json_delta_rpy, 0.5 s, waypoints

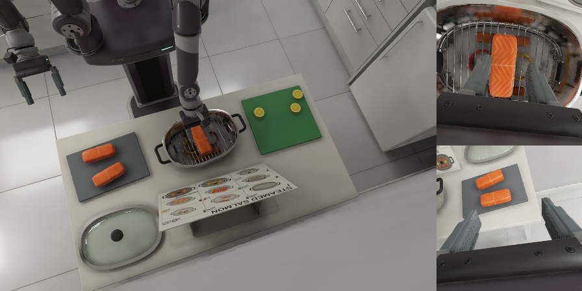R 211 -359 221, 80 0 -60, -4 -100 -5, 94. L 459 83 94, 43 1 -90, 1 -100 -1, 53. Base. Camera 818 -42 1128, -28 16 -95, 35 94 6

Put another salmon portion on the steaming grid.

{"right": {"position": {"x": 0.0, "y": -0.4, "z": -0.1}}, "left": {"position": {"x": 4.9, "y": -86.1, "z": 26.4}, "rotation": {"roll": 0.2, "pitch": -1.5, "yaw": -20.6}, "grip": 0.71}}
